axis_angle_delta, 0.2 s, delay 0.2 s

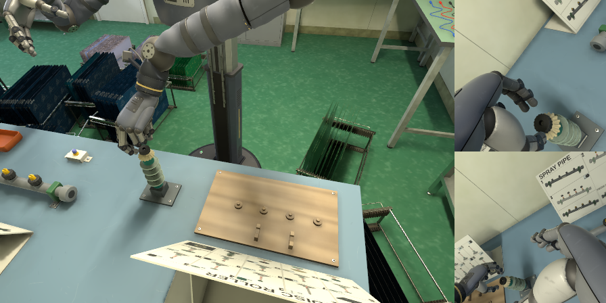R 511 -100 436, -1 90 -44, 93 -15 -33, 96, tips 15 -12 123, 21 106 124, 4 106 125, -13 107 122, -28 104 102. L 551 168 216, 0 0 -100, -99 14 0, 37, tips 15 -21 124, 23 -73 125, 6 -73 125, -10 -40 66, -21 -39 60. Base. Camera 840 617 676, -57 -38 -73, -51 86 -4

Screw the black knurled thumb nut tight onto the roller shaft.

right position: -0.1 0.0 -0.1; rotation: -0.50 -0.78 0.37 0.1; thumb: 0.0 0.0 0.0
left position: -1.4 4.4 3.8; rotation: 0.17 0.98 -0.12 0.1; gripper: 3.7; thumb: 0.0 0.0 0.0; index: 0.0 0.0 0.0; middle: 0.0 -0.1 0.0; ring: 0.0 0.0 0.0; little: 0.0 0.0 0.0
base: 0.0 0.0 0.0
